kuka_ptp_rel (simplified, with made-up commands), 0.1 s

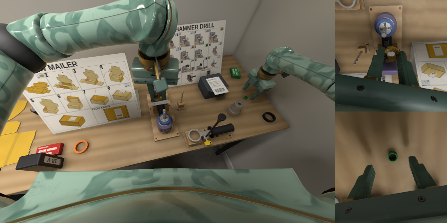R joints 73 51 -83 63 108 -88 -65, 530 -442 49, 1 0 -100, -98 -22 -1, 60. L joints 92 18 -79 113 136 -126 136, 359 26 249, 0 1 -100, 5 100 1, 23. Torso joints 395. Base. Camera 115 -1 556, 51 -1 -86, -1 -100 0

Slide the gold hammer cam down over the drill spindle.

R: PTP_REL {A1 -0.29, A2 -0.23, A3 -0.01, A4 -0.42, A5 -0.14, A6 0.33, A7 -0.31}
L: PTP_REL {A1 -3.12, A2 -0.84, A3 -0.53, A4 -0.47, A5 -3.45, A6 0.16, A7 -0.26}
L: GRIP(0.0)
SET_torso({t1 2.3})
